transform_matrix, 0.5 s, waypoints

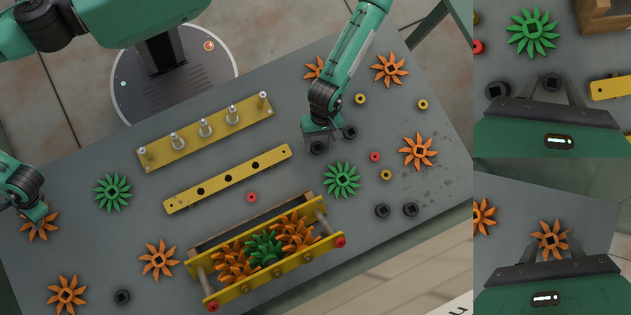R 431 -556 66, 23 -44 -87, -90 -44 -1, 57. L 590 289 31, 48 -15 -87, -31 -95 -1, 57. Base. Camera 712 -60 1367, -14 8 -99, 43 90 1
right matrix: 0.374 -0.900 0.226 0.431 -0.783 -0.437 -0.443 -0.556 0.497 -0.011 -0.867 0.066; gripper: 0.057
left matrix: 0.824 -0.305 0.477 0.590 -0.268 -0.952 -0.146 0.289 0.499 -0.008 -0.867 0.031; gripper: 0.057
base: 0.000 0.000 0.000

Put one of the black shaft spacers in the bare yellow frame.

right matrix: 0.374 -0.900 0.226 0.431 -0.783 -0.437 -0.443 -0.556 0.497 -0.012 -0.868 0.067
left matrix: 0.824 -0.304 0.477 0.590 -0.267 -0.953 -0.147 0.289 0.499 -0.006 -0.866 0.020
